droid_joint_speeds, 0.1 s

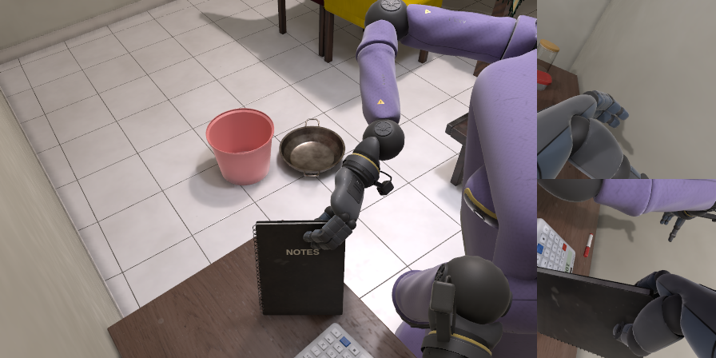R joints 106 18 -105 114 9 -36 40, 502 109 976, 74 32 -59, -15 94 31, 7, tips 17 33 104, 26 55 106, 7 56 106. L joints 54 -17 21 144 -70 -79 73, 403 483 1139, 79 58 -22, 60 -80 6, 83, tips 17 11 104, 26 -92 107, 7 -92 107. Torso joints 256. Camera 464 568 1608, 16 -66 -73, -98 -16 -6

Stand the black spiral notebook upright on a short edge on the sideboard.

[0.64, -0.69, -0.27, -0.34, 0.89, -0.13, -0.30, 1.00, 0.000, 0.000, 0.000, 0.000, 0.000, 0.000, 0.000, 0.000, 0.000, 0.00, 0.00, 0.00, 0.00, 0.00, 0.00, 0.00, 0.00, 0.000, 0.000, 0.000, 0.000, 0.000, 0.000, 0.000, 0.000, 0.000, 0.000]
